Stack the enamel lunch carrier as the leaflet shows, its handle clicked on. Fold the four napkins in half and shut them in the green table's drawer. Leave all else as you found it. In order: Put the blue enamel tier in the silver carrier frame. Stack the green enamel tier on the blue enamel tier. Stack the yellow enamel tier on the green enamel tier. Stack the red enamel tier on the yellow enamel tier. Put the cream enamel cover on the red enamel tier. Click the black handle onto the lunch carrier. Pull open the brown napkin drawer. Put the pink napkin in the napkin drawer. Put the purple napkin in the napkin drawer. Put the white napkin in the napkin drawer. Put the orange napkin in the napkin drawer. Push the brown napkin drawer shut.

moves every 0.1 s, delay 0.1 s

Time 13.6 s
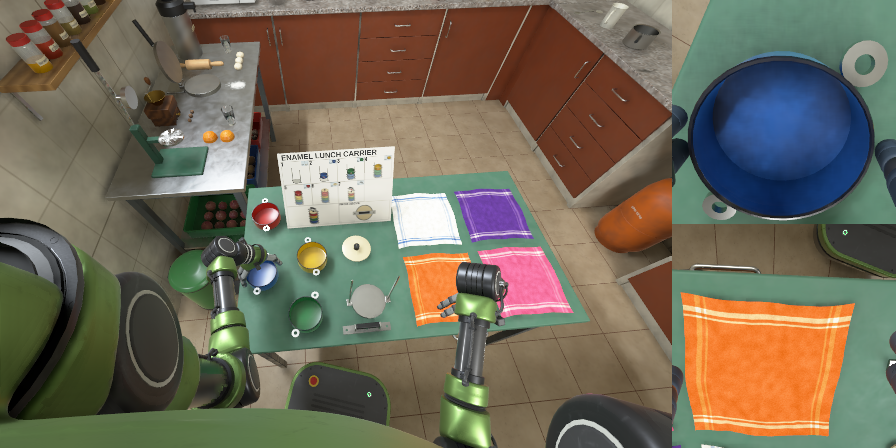C558 R594696304500600499402500478126t500425646i512574647m488574647e555654218 L437731343500600500586500552124t500571646i512430647m488430647e449655255

hold
hold
hold
Lt500492500i500508500m500508500
Lt500488500i500512500m500512500
Lt500489500i500512500m500512500
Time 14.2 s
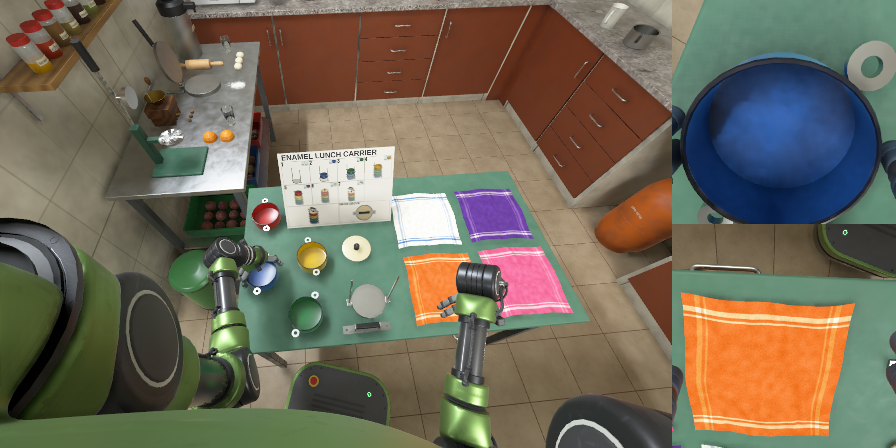C558 R594696304500600499402500478126t500425646i512574647m488574647e555654219 L437732343500600500586500552112t500565646i512436647m488436647e449655255

Lt500497500i500500499m500500499
Lt500494501i500504501m500504501
Lt500484502i500512502m500512502
Lt500474502i500521503m500521503
Lt500476502
Lt500474500i500523501m500523501
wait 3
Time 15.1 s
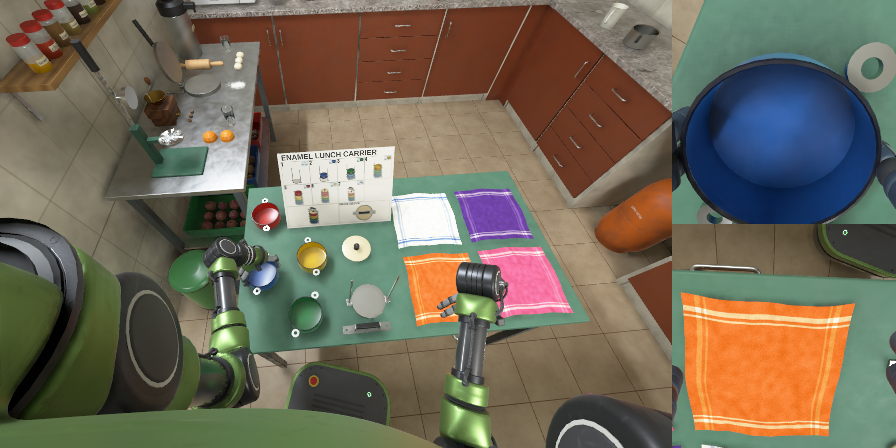C558 R594696304500600499402500478126t500425646i512574647m488574647e554654219 L437732343500600500586500552102t500559646i512440647m488440647e449655255

hold
L500499499
L500498499
L500495499
L501492499
L502485498
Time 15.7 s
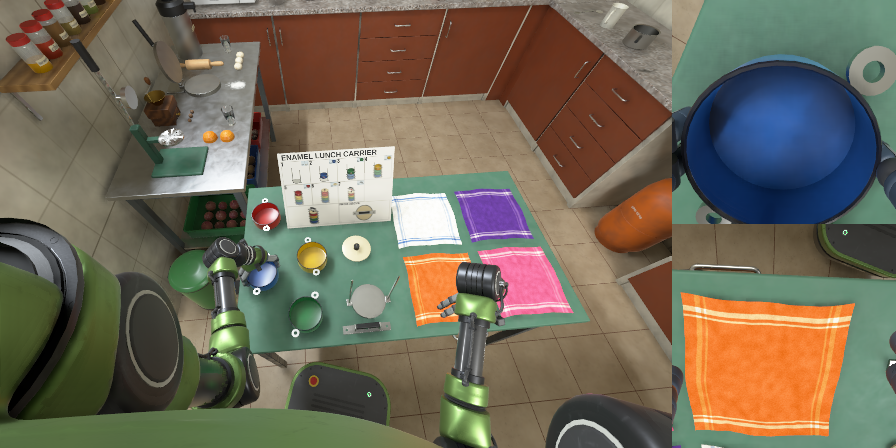C558 R594696304500600499402500478126t500425646i512574647m488574647e555654218 L437732343500600500586500552102t500559645i512441647m488440647e449655255

L503479498500501501500
L504472498500502501500
L507468497500504500500
L511465496500505500500
L516463494500507500500
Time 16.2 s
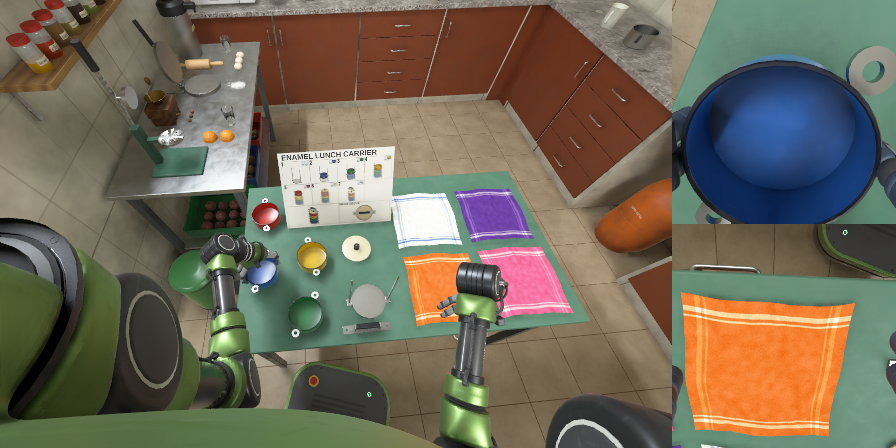C558 R594696304500600499402500478126t500425646i512574647m488574647e555654218 L438722343500600500587500549102t500559645i512440647m488440647e450655252

L521462492500510500500
L526462490500512500500
L531461489500514500500
L534461489500515499500
L535460488499516499500
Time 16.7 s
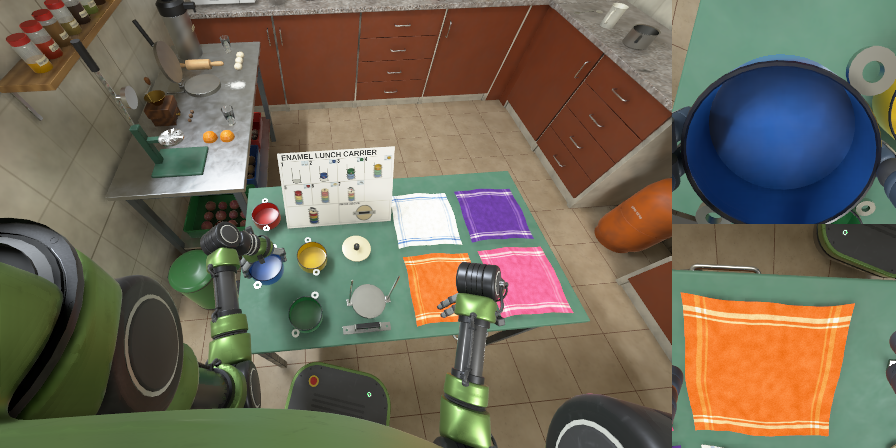C558 R594696304500600499402500478126t500425646i512574647m488574647e555654218 L448706340499600501594501535102t500559645i512440647m488440647e451655249

L535460488499516499500
L535460488499516500500
L535461488500516500500
L535461488500516500500
L536462488500516499500
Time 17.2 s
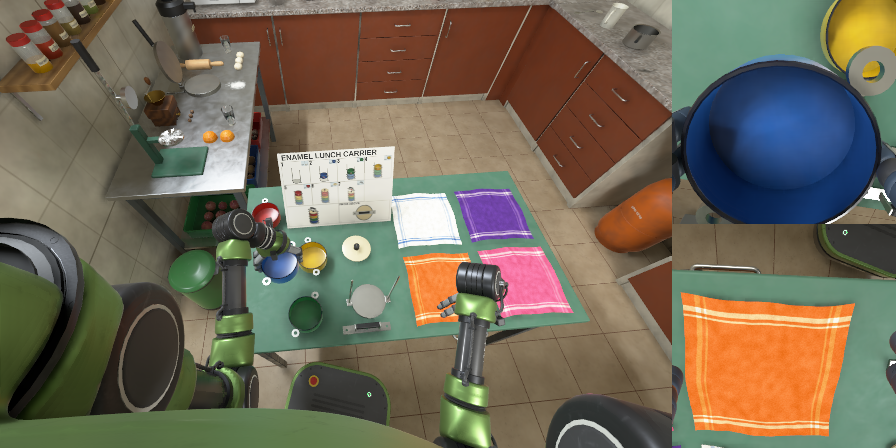C558 R594696304500600499402500478126t500425646i512574647m488574647e555654219 L463690335499600500599501513102t500559645i512440647m488440647e450655249

L537464488500516499500
L539467488499517499500
L541473488499517499500
L544479487499517500500
L547486487500517500500
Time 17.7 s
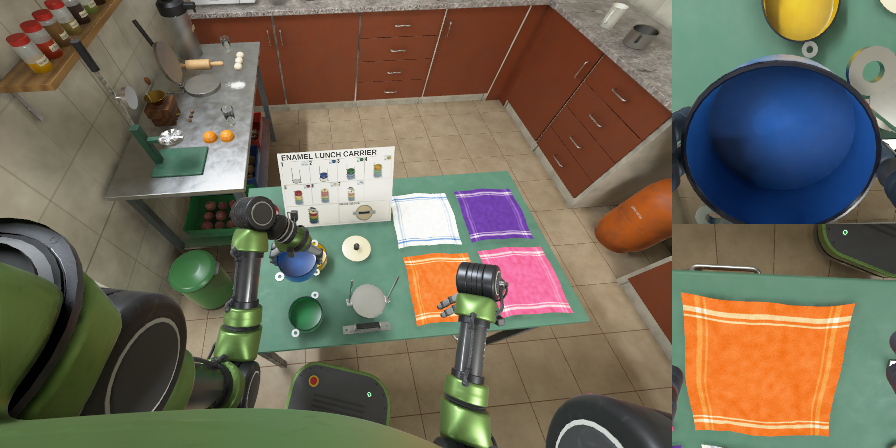C558 R594696304500600499402500478126t500425646i512574647m488574647e554654219 L479677330500600500599500489102t500559645i512440647m488440647e450655254

L550491487500517499500
L551494487500517499500
L552496488500517499500
L551497488500517499500
L550497489500517499500
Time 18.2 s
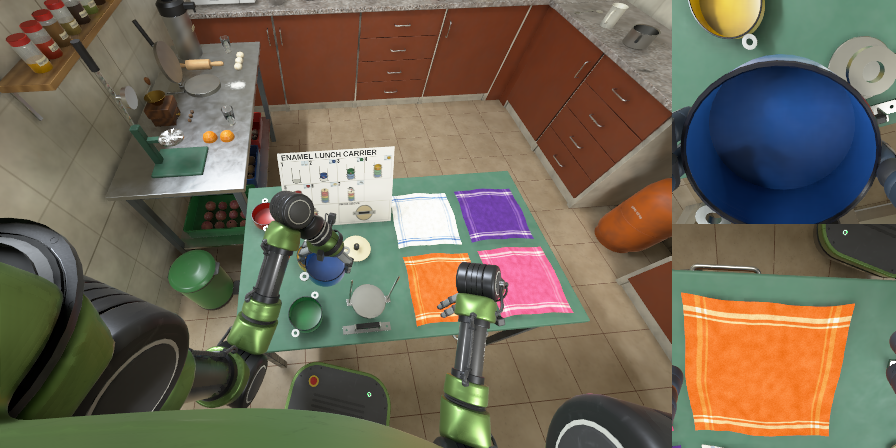C558 R594696304500600499402500478126t500425646i512574647m488574647e554654218 L500673325499600500594501465102t500559645i512440647m488440647e453655261

L547498489500516499500
L544498491500515499500
L541500492500514500500
L537501493500513500500
L532501494500511500500
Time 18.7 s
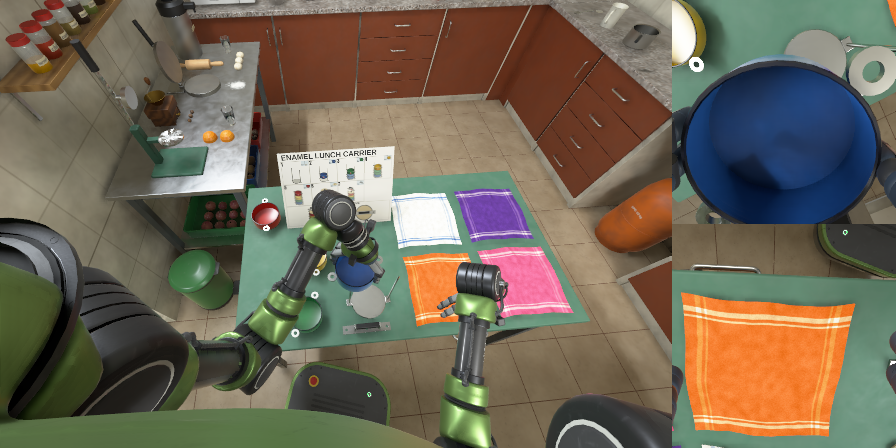C558 R594696304500600499402500478126t500425646i512574647m488574647e554654218 L519673321499600500583501445102t500559645i512440647m488440647e460653268

L527501495500509499500
L521500496500507499500
L515500497500505499500
hold
L503500499
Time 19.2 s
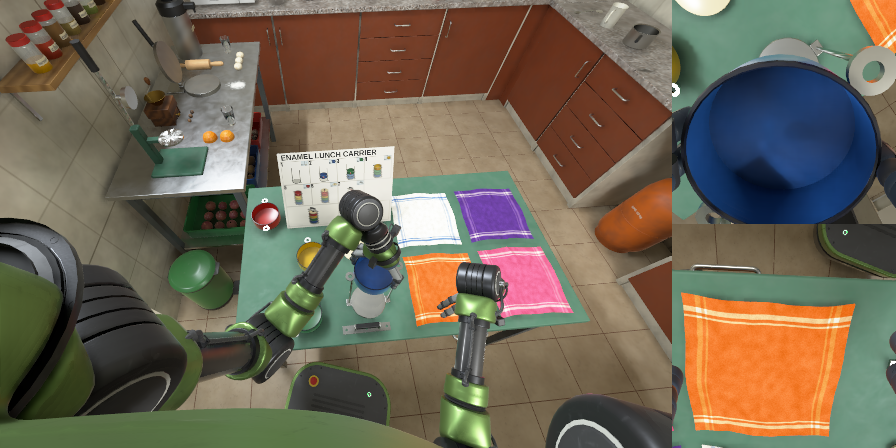C558 R594696304500600499402500478126t500425646i512574647m488574647e554654218 L529674320500600500576500436102t500559645i512440647m488440647e464652271

L501499499
hold
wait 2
L499500499500501500500
L499502499500502500500
L500505500500505500500
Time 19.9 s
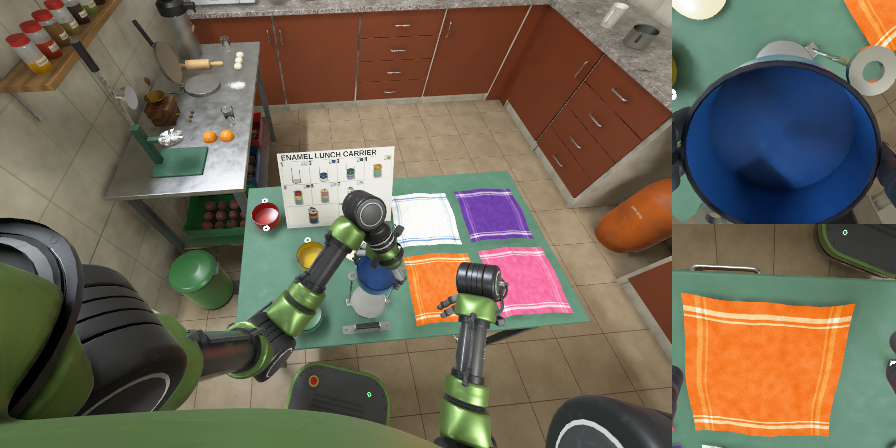C558 R594696304500600499402500478126t500425646i512574647m488574647e554654218 L530674320500600500576500435102t500559645i512440647m488440647e464652271

L500509500500508500500
L500512500500509500500t500474501i500521501
L500514500500508500500
L500515500500505500500
L500515499500503500500
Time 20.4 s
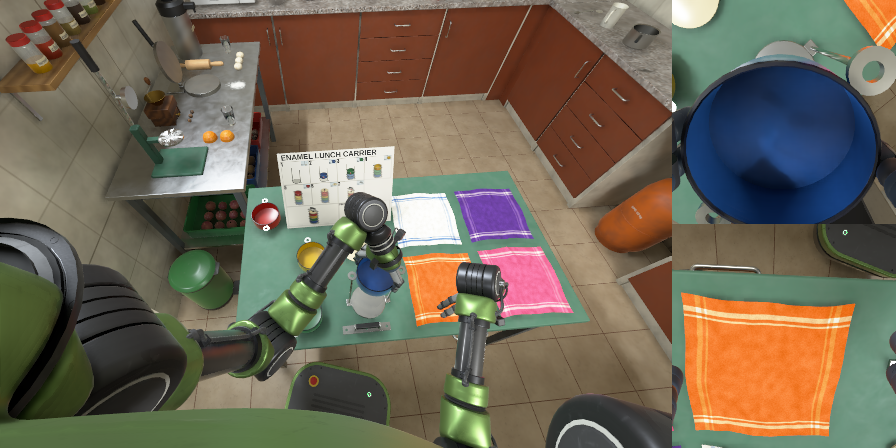C558 R594696304500600499402500478126t500425646i512574647m488574647e554654218 L530679320500600500569500427102t500559645i512440647m488440647e465652271

L500514499
L499513499
L499509499
L499506499
hold
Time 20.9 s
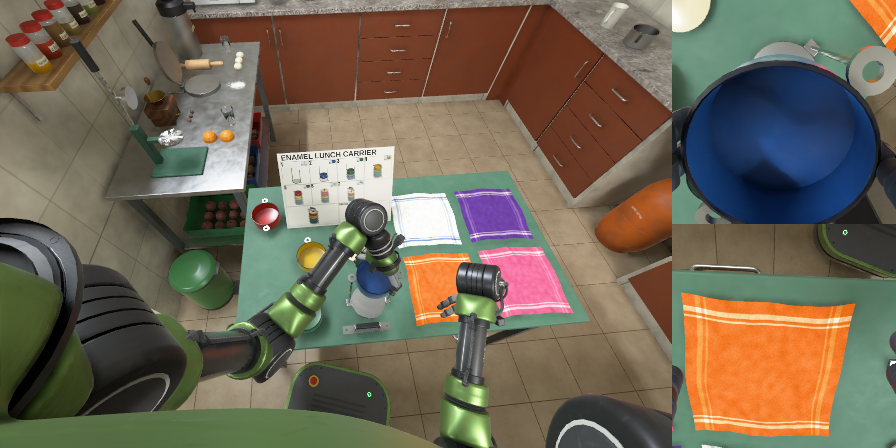C558 R594696304500600499402500478126t500425646i512574647m488574647e554654218 L530684320500600500567500426102t500559645i512440647m488440647e464652270

hold
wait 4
L498499499
hold
hold
hold
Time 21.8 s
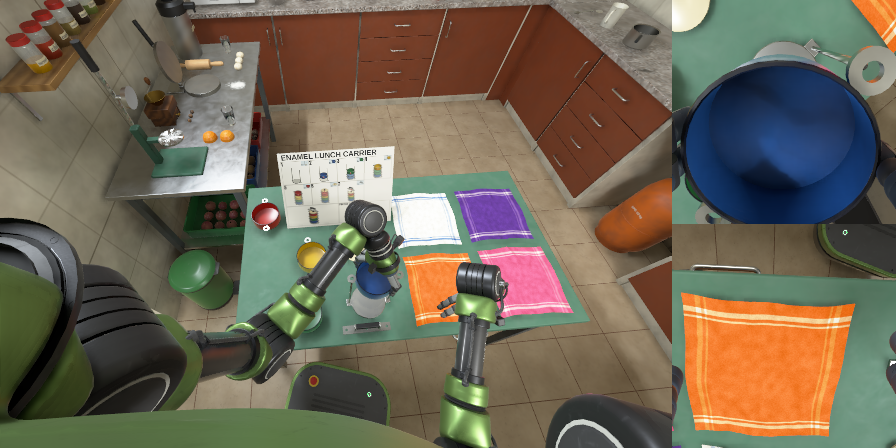C558 R594696304500600499402500478126t500425646i512574647m488574647e554654218 L530685320500600500568500426102t500559645i512440647m488440647e464652270

hold
L500500499
L500501499
L501503499
L500506499
L500509499
L499511499
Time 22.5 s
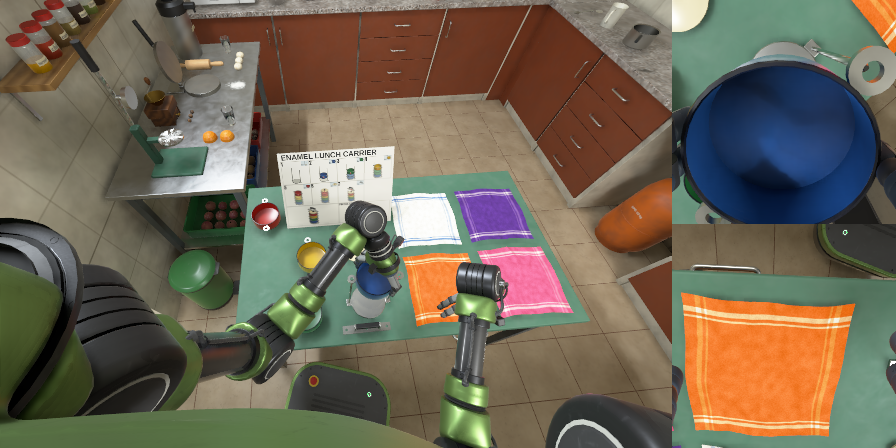C558 R594696304500600499402500478126t500425646i512574647m488574647e554654218 L530686320500600500567500426102t500559645i512440647m488440647e463653270

L499512499
L499512499
L499511499
L500508499
hold
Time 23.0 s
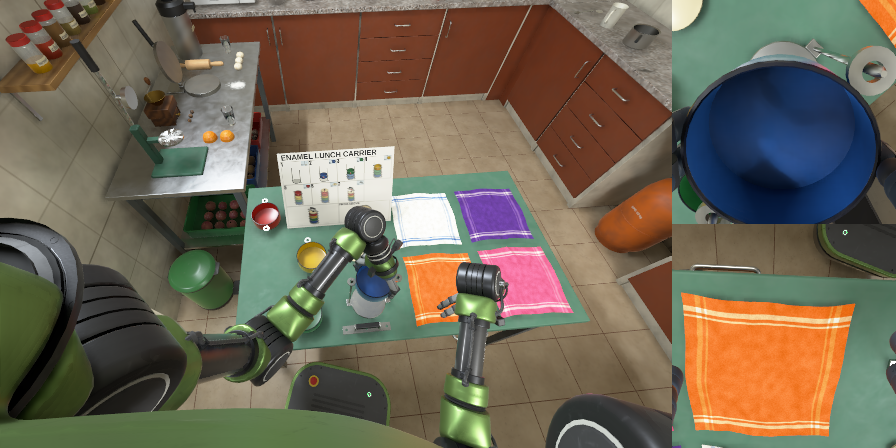C558 R594696304500600499402500478126t500425646i512574647m488574647e554654218 L530692320500600500567500426102t500559645i512440647m488440647e463653269

hold
hold
L499501499
L499505499
L499512499
L499519499
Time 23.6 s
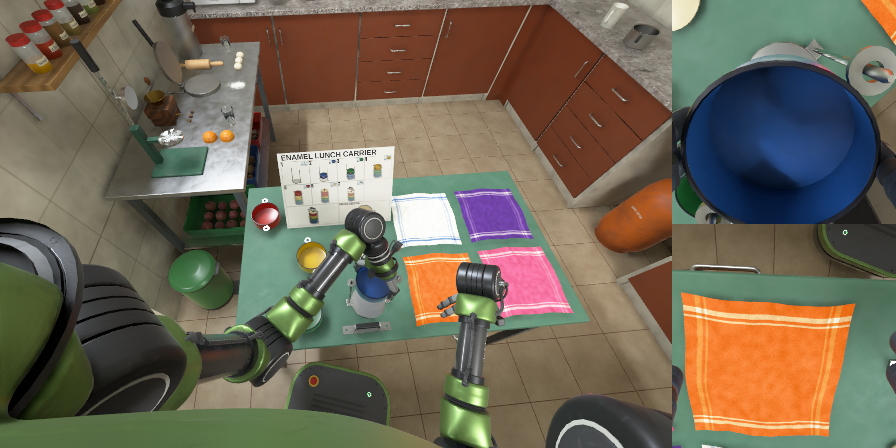C558 R594696304500600499402500478126t500425646i512574647m488574647e554654218 L530693320500600500568500426102t500559645i512440647m488440647e463653269

L499525499
L499528499
L499530499
L499531499
L499532499
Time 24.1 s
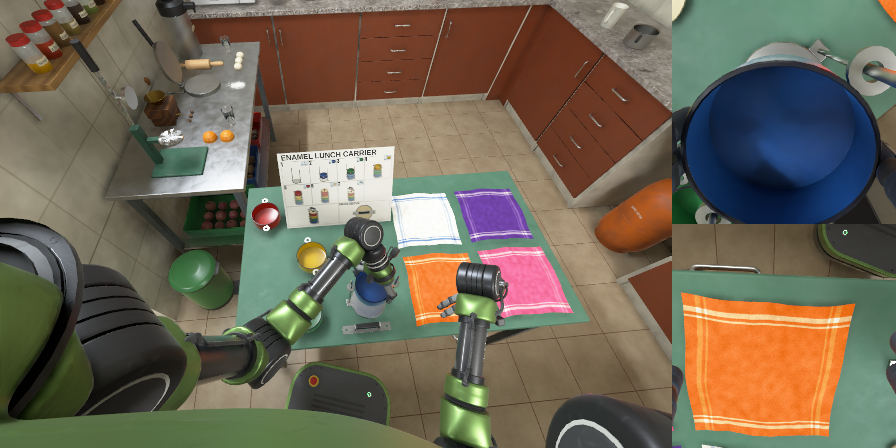C558 R594696304500600499402500478126t500425646i512574647m488574647e554654218 L530704320500600500568500426102t500559645i512440647m488440647e462653268

L499532499
L499531499
L499531499
L499529499
L499528499
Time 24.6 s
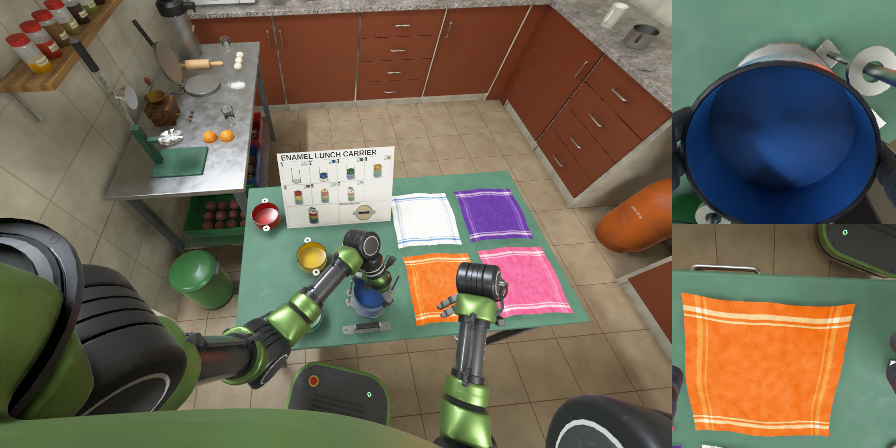C558 R594696304500600499402500478126t500425646i512574647m488574647e554654218 L530718320500600500568500426102t500559645i512440647m488440647e462653268

L499523500
L499519500
L500514500
L500512499
L500510499
